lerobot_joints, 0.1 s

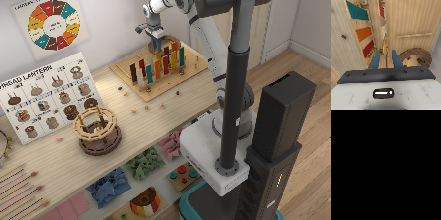R joints 2 38 86 0 55 -95, 663 -25 161, 0 0 -100, 100 4 0, 34. Torso joints 505. Base. Camera -519 619 1092, 61 -33 -72, -56 -83 -9
{"j1.pos": 2.4, "j2.pos": 38.5, "j3.pos": 86.4, "j4.pos": -0.1, "j5.pos": 55.2, "j6.pos": -94.7, "grip.pos": 30, "t1.pos": 505.0, "forward.pos": 0.0, "left.pos": 0.0, "turn_left.pos": 0.0}

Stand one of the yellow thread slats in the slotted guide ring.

{"j1.pos": 2.4, "j2.pos": 39.9, "j3.pos": 87.1, "j4.pos": -0.1, "j5.pos": 53.1, "j6.pos": -94.7, "grip.pos": 24, "t1.pos": 505.0, "forward.pos": 0.0, "left.pos": 0.0, "turn_left.pos": 0.0}
